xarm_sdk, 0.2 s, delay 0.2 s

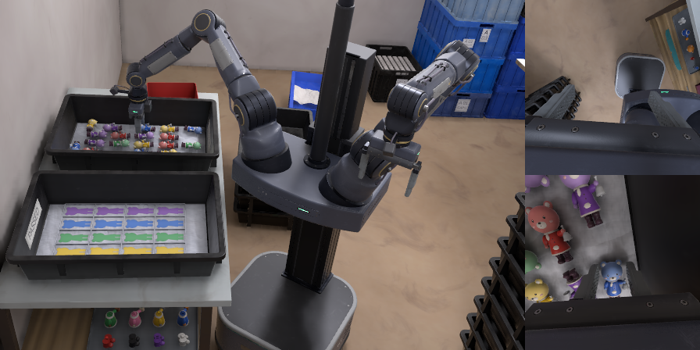R 41 -690 28, -9 -5 -99, -89 -45 10, 40. L 299 300 376, 0 0 -100, 0 -100 0, 110. Base. Camera 1458 532 1184, -73 -35 -59, -50 86 9
right.set_servo_cartesian([41.0, -690.2, 28.3, 174.1, 0.0, -62.9])
right.set_gripper_position(309)
left.set_servo_cartesian([299.4, 299.7, 376.3, -180.0, 0.0, 0.0])
left.set_gripper_position(850)
base.move(0.0, 0.0, 0.0)

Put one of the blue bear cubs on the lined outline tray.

right.set_servo_cartesian([40.6, -689.9, 33.0, 174.0, -0.2, -62.8])
right.set_gripper_position(193)
left.set_servo_cartesian([299.4, 299.9, 375.8, -180.0, 0.0, 0.0])
base.move(-0.2, 0.0, 0.0)
